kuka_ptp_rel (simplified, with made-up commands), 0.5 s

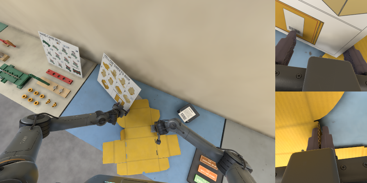R joints 15 33 -64 94 -50 -51 101, 269 -121 28, 2 10 -100, 18 -98 -9, 7. L joints 36 40 -98 92 2 -41 71, 408 146 46, 51 -17 -85, -43 -90 -7, 94. Torso joints 717. Base. Camera 215 6 944, 36 4 -93, 10 -99 0

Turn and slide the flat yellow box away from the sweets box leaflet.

R: PTP_REL {A1 0.01, A2 0.09, A3 0.18, A4 -0.05, A5 0.12, A6 0.05, A7 0.09}
R: GRIP(0.3)
L: PTP_REL {A1 0.09, A2 -0.28, A3 0.30, A4 -0.37, A5 -0.44, A6 0.09, A7 0.14}
L: GRIP(93.7)
